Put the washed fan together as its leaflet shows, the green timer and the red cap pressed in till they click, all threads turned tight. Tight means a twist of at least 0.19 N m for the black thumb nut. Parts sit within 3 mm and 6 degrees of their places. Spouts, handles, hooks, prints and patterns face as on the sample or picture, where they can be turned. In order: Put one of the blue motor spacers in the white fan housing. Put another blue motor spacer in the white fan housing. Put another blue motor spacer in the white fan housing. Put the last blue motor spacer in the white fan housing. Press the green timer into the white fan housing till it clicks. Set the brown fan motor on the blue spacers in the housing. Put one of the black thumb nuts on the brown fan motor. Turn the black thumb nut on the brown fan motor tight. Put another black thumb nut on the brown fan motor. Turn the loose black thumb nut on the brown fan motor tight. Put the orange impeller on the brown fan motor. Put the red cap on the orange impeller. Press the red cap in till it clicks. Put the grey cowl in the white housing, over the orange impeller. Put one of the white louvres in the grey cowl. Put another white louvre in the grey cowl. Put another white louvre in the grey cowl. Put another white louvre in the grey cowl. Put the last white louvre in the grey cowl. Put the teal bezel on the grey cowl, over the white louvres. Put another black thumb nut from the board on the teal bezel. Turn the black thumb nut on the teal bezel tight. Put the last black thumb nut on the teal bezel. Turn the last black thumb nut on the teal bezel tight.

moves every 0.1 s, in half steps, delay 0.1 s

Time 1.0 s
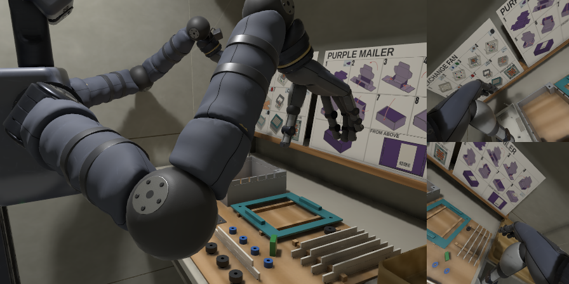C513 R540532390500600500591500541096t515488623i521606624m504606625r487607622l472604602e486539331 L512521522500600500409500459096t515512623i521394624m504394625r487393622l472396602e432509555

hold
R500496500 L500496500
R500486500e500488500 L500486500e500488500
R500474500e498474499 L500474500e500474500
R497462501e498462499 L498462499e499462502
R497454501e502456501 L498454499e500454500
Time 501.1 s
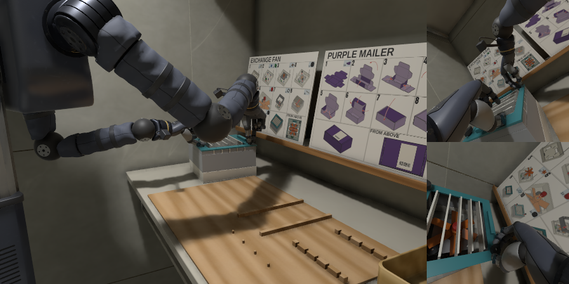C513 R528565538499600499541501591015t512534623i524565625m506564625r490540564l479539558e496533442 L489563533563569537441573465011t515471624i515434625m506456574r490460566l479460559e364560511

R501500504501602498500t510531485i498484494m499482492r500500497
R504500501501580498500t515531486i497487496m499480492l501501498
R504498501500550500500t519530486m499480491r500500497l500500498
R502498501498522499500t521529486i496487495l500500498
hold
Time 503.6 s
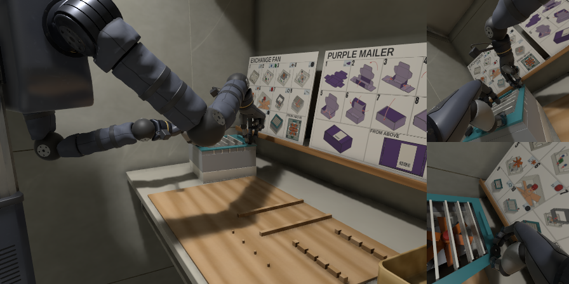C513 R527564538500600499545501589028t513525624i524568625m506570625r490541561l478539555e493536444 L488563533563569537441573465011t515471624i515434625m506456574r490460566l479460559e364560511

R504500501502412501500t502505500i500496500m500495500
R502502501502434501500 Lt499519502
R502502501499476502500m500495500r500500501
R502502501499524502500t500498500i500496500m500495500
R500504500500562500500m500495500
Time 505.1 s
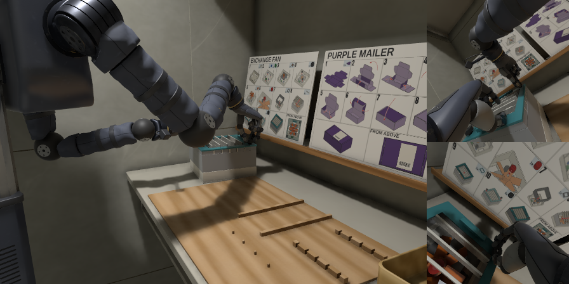C513 R527565539500600500591500542014t510533623i523558624m508565626r490540561l479540555e486539453 L488563533563569536441573465011t516471624i515434625m506456574r490460566l479460559e364560511

Rt509525490i498491497m497483493
R506498495500490500500t503509498i499497499m498494498r500500501l501500500
R506498493500482500500t499499500i500501500m499501500l500500501
R506498493500478500500t499498500i500502500m499502500 Lt496518502
R506498495498476499500t499497500i500502500m500503500
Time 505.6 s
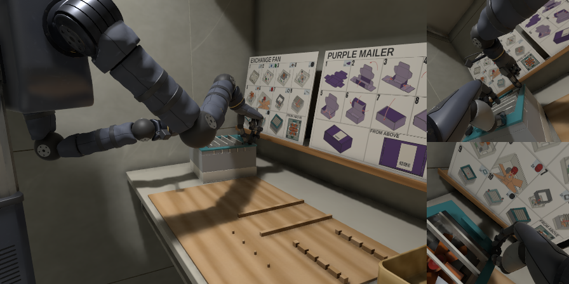C513 R527564539500600501587500549018t511531624i524561625m509567626r491540560l479540554e487539451 L488563533563569536441573465011t515471624i515434625m506456574r490460566l479460559e364560511

R505500497498466499500t499497499i500502499m500504499
R504500499500458500500t502494500i499505499m499503499r500500502l500500502
R502502501500462500500t503495501i499506500m498500500l501499503
R502502501500472500500t504497501i499506501m498499500
Ri500502501r500500502l500499502
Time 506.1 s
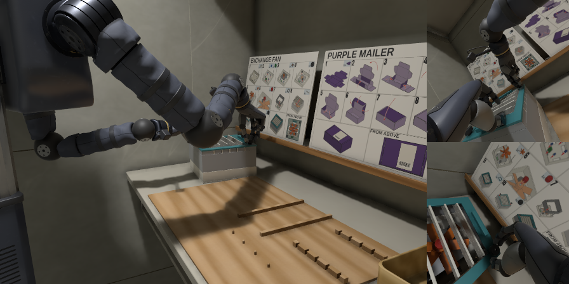C513 R528564538501600500568500573029t512525624i523568624m508570625r491540562l479539556e491538445 L489563533563569536441573465011t514471624i515434625m506456574r490460566l479460559e364560511

Rl500500502 Lt498518502
Rt501500500r500500502
Rr499500502
Rl500500501 Lt498518502
Rm499500500
Rr500500501 Lt499518503
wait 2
Lt498519502
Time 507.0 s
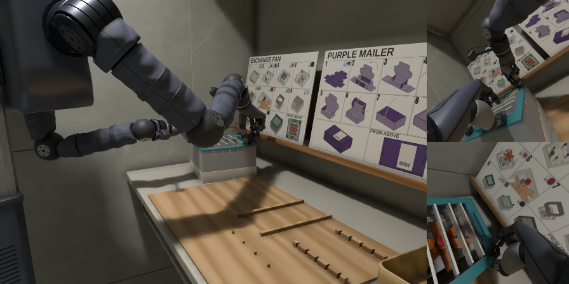C513 R528564538501600500566500575029t515525624i523569625m506569625r490540566l479539559e492537445 L488563533563569537441573465010t515470625i515434625m506456574r490460566l479460559e364560511

R501502502499498502500
R501504502
R504504501500500500500 Lt498520501
hold
hold
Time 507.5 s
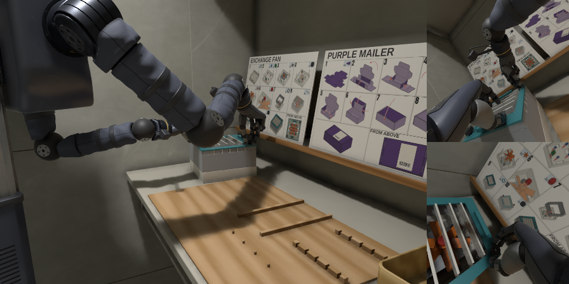C513 R528564538500600500565500576029t515525624i523569625m506569625r490540566l479539559e492537445 L488563533563569536441573465010t515470625i515434625m506456574r490460566l479460559e364560511

hold
R501496502 L501512504t497521501
R501484502e500482500 L499500504e498482501
R501468502e501464498 L499482502e498464501
R500454500e501456498 L498464501e498456501
R499448498e502456501 L498452499t499508500e499458502
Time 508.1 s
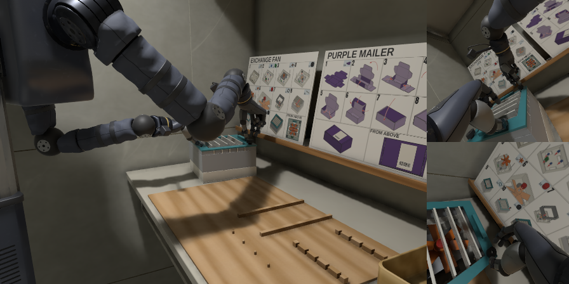C513 R528559538500600500565500576029t515525624i523569625m506569625r490540566l479539559e492533445 L489559534562569536440572465026t513486626i515434625m506456574r490460566l479460559e364556511

R498452499e500458500 L500454500t502490499e502458501
R500460500e500460500 L500460500t503483499e500458500
R500466500e498460499 L500464500t502484499e499460498
R500478500e497466497 L500476500e497464497
hold
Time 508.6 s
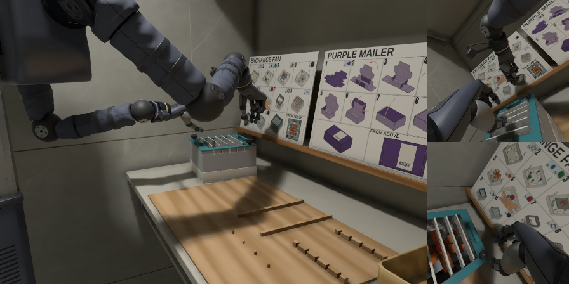C513 R528547538500600500565500576029t515525624i523569625m506569625r490540566l479539559e492521445 L488548534562569537440572465015t515475625i515434625m506456574r490460566l479460559e364545511

Lt500498500
hold
hold
hold
L498500499
L489506497499500504500e490502493
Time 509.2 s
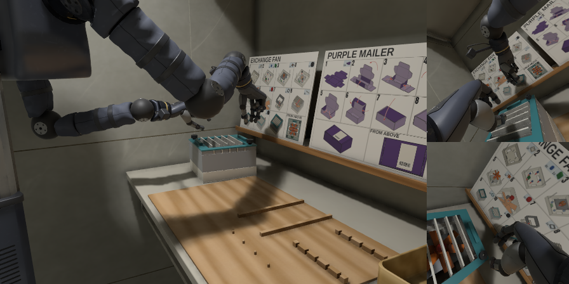C513 R528547538500600500565500576029t515525624i523569625m506569625r490540566l479539559e492519444 L488548534562569537440572465012t515472625i515434625m506456574r490460566l479460559e364542511

L471520493495502509500e472504483
L450532487492506512500e452504471
L429540479489508516500e433504459
L412540472489510517500e421498451
R498498499 L405534467491512516500e414492447
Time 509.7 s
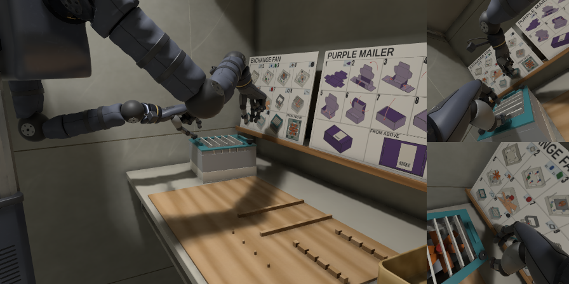C513 R528547538500600500565500576029t515525624i523569625m506569625r490540566l479539559e492519444 L478555530556577530433564463012t515472625i515434625m506456574r490460566l479460559e354543505

L403524467493514515500e412484446
L411514469495514511500e417480450
L422504474498512508500e429478458
L439498480499510504500e445478467
L462496488499506504500e465484479
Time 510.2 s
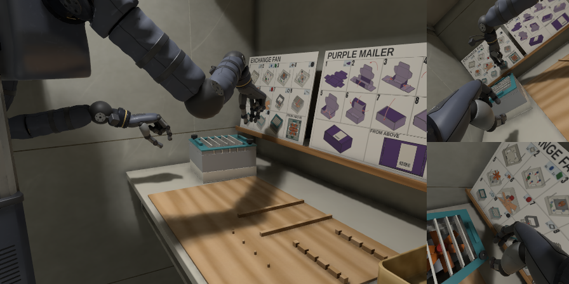C513 R528547538500600500565500576029t515525624i523569625m506569625r490540566l479539559e492519444 L453560521550585519422553469012t515472625i515434625m506456574r490460566l479460559e331539491

L483498495
hold
L500500500
hold
hold
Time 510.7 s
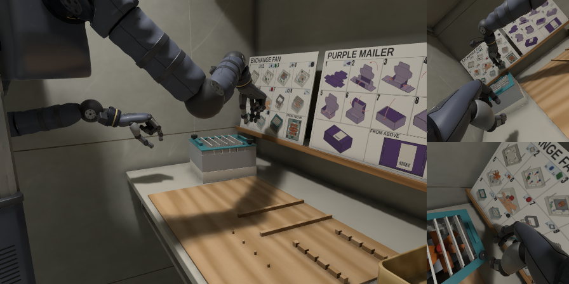C513 R528547538500600500565500576029t515525624i523569625m506569625r490540566l479539559e492519444 L447560520549585517420552470012t515472625i515434625m506456574r490460566l479460559e326537488

R500484500
R501470498
R500464492
R501466477500496500500
R505478447500492500500
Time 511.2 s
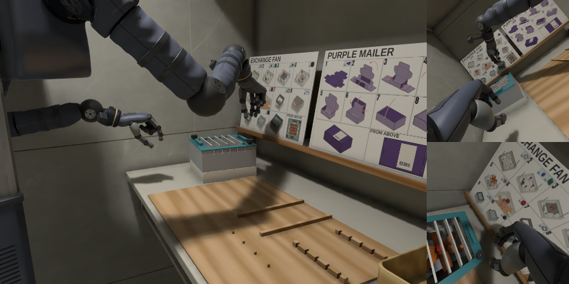C513 R528541537500600500565500576029t515525624i523569625m506569625r490540566l479539559e493518444 L447560520549585517420552470012t515472625i515434625m506456574r490460566l479460559e326537488

R508494417500488500500
R508500398500486500500
R508504396500486500500
R507522423499490502500
R502540457499494502500
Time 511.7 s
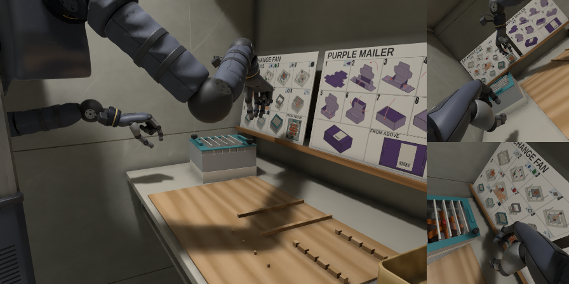C513 R530540513501600500556499583029t515525624i523569625m506569625r490540566l479539559e496518422 L447560519549585517420552470012t515472625i515434625m506456574r490460566l479460559e326537488

R501546484
R501540496
R500522500
R500508500
hold
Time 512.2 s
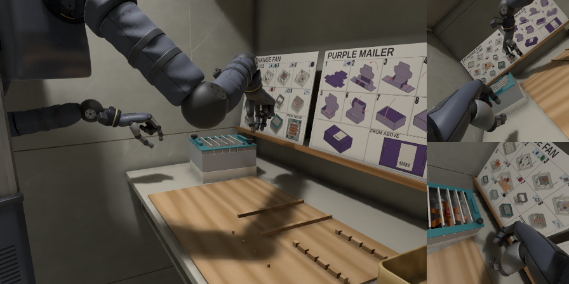C513 R530549509500600500554500584029t515525624i523569625m506569625r490540566l479539559e493520415 L447560520549585517420552470012t515472625i515434625m506456574r490460566l479460559e326537488

hold
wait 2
R500498500
R498496499
hold
hold
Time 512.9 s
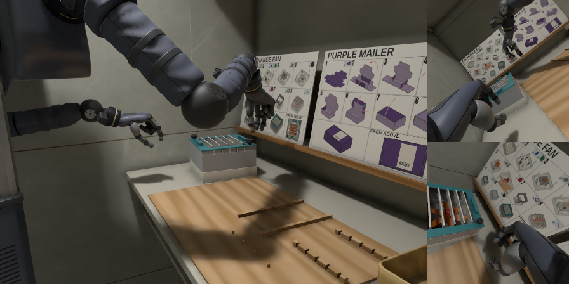C513 R530549509500600500554500584029t515525624i523569625m506569625r490540566l479539559e493520415 L447560520549585517420552470012t515472625i515434625m506456574r490460566l479460559e326537488

hold
hold
hold
hold
hold
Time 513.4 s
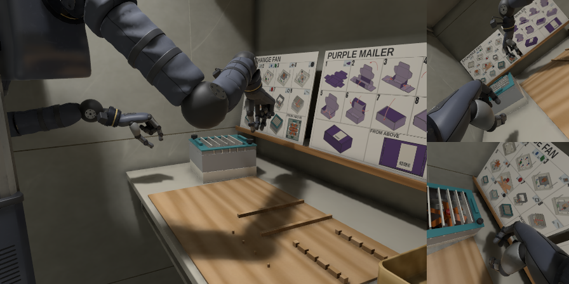C513 R530549509500600500554500584029t515525624i523569625m506569625r490540566l479539559e493520415 L447560520549585517420552470012t515472625i515434625m506456574r490460566l479460559e326537488

hold
hold
hold
hold
hold
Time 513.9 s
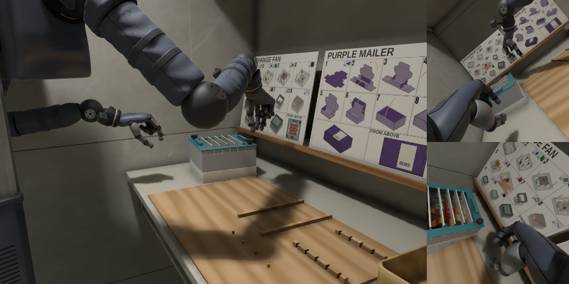C513 R530549509500600500554500584029t515525624i523569625m506569625r490540566l479539559e493520415 L447560520549585517420552470012t515472625i515434625m506456574r490460566l479460559e326537488

done
